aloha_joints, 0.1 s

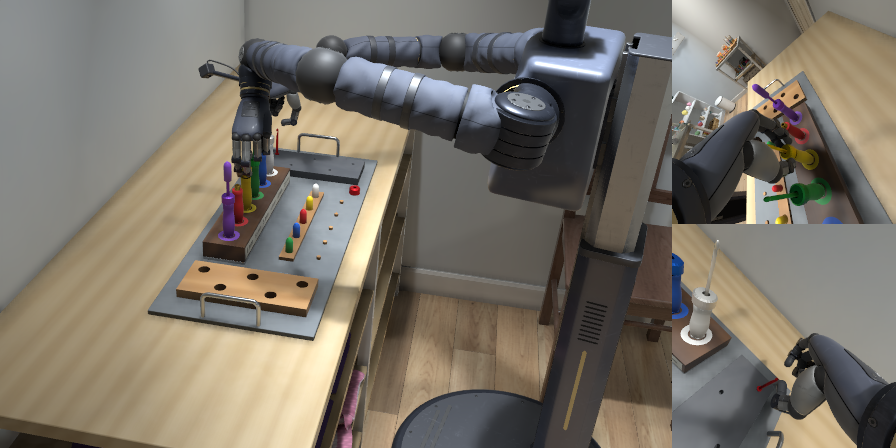R joints 70 37 -71 80 -119 50 -162, 688 -156 101, 11 5 -99, 89 44 12, 13, tips 18 27 106, 17 67 108, 6 43 74, -10 40 66, -22 39 60. L joints 99 8 -113 56 95 -111 152, 601 153 144, -3 -1 -100, 33 -94 0, 20, tips 15 -29 124, 24 -65 125, 6 -64 125, -10 -40 66, -22 -39 60. Torso joints 681. Base. Camera -101 1437 854, 31 -81 -50, -92 -39 5
[1.720, 0.135, -1.971, 0.980, 1.650, -1.936, 2.649, 0.21, 0.015, -0.029, 0.124, 0.024, -0.065, 0.125, 0.006, -0.064, 0.125, -0.010, -0.040, 0.066, -0.022, -0.039, 0.060, 1.218, 0.647, -1.247, 1.392, -2.075, 0.880, -2.835, 0.13, 0.018, 0.027, 0.106, 0.017, 0.067, 0.108, 0.006, 0.043, 0.074, -0.010, 0.040, 0.066, -0.022, 0.039, 0.060, 0.681, 0.000, 0.000, 0.000]

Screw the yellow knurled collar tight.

[1.782, 0.229, -1.998, 1.265, 1.492, -1.791, 2.410, 0.02, 0.016, -0.041, 0.121, 0.023, -0.058, 0.124, 0.006, -0.058, 0.123, -0.010, -0.040, 0.063, -0.021, -0.039, 0.057, 1.219, 0.646, -1.248, 1.393, -2.076, 0.881, -2.833, 0.13, 0.018, 0.027, 0.106, 0.017, 0.067, 0.108, 0.006, 0.043, 0.074, -0.010, 0.040, 0.066, -0.021, 0.039, 0.060, 0.681, 0.000, 0.000, 0.000]
